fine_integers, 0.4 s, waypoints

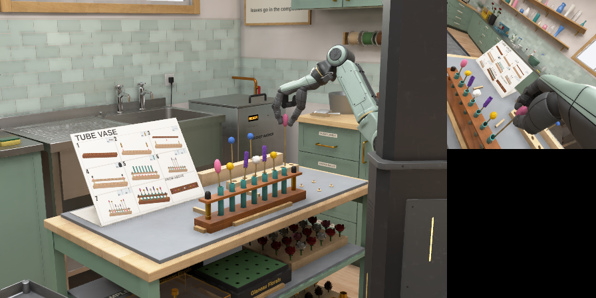R 377 279 294, 7 19 -98, 34 92 20, 11, tips 20 41 149, 31 71 150, 8 71 150, -13 51 69. Base. Camera -1382 484 592, 98 0 -22, 0 -100 -1
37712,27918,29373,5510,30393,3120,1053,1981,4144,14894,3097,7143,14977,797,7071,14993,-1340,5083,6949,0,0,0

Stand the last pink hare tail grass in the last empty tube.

37951,28153,24672,5545,30536,2884,0,1893,4845,14695,3073,7006,14942,799,6654,14838,-1337,5060,6983,-4,-2,1
